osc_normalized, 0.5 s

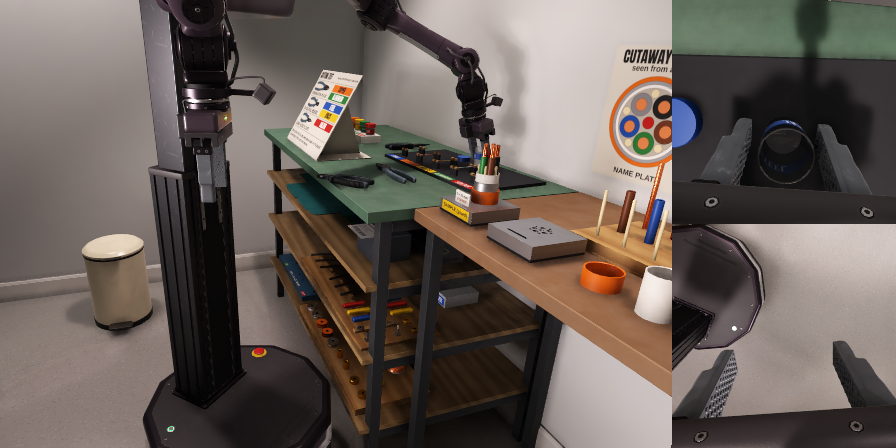R 229 -284 983, 0 0 -100, 50 -87 0, 75. L 462 617 892, 21 22 -95, 74 -68 0, 50. Base. Camera 731 -816 1187, -44 83 -35, 88 48 2

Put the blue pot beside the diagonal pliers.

[0.000, 0.000, 0.005, 0.000, 0.000, 0.000, -0.36, -0.001, -0.001, -0.003, -0.002, 0.003, -0.001, 0.21, 0.000, 0.000, 0.000]
